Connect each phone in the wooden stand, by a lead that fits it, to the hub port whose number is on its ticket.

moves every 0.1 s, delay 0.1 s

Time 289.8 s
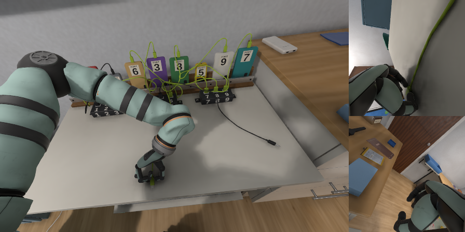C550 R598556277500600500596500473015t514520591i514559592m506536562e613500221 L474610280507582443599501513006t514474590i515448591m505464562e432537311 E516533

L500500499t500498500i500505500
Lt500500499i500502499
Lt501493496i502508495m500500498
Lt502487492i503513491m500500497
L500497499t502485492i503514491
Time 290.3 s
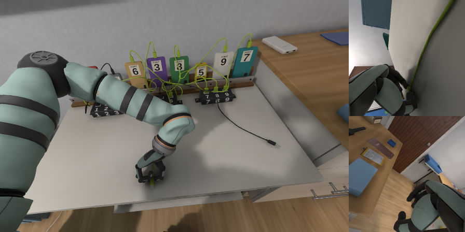C550 R598556277500600500596500473015t514520591i514559592m506536562e613500221 L474610280507582443599500513002t514472590i515451591m506464562e433537311 E516533

L499486499501500499500t502484492i503516491m500500497
L497473501504501498500t502486493i503514492
L489463508510503497500t501490495i502510495m500500497
L480458515515505496500t501492496i502508496
L475458519518507495500t501490495i502509494m500500497
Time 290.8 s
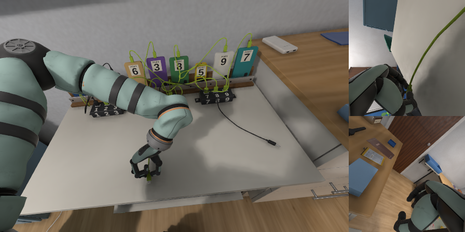C550 R598556277500600500596500473015t514520591i514559592m506536562e613500221 L473602281508585447599498511002t515472590i515452591m506463558e428528308 E516533

L473460521519508495500t501489494i501511493
L472461523519508496500t501487493i500512492m500500498
L472461523519507497500t502485492i501514491m500499498
L473461523520507498500t503484491i503515489
L472461523520508499500
